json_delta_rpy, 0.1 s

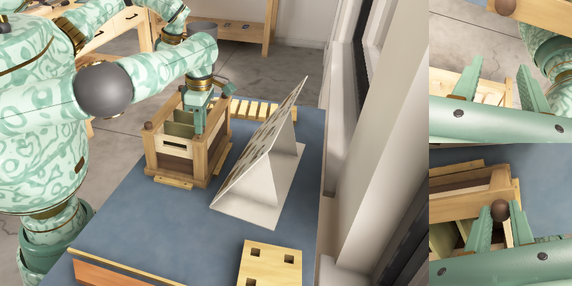R 505 50 212, 0 -1 -100, -19 -98 1, 22. L 352 331 235, -26 5 -97, -18 -98 0, 44. Base. Camera 591 -650 682, -5 80 -60, 100 7 0

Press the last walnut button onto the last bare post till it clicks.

{"right": {"position": {"x": -0.4, "y": 0.1, "z": -0.3}, "grip": 0.00}}
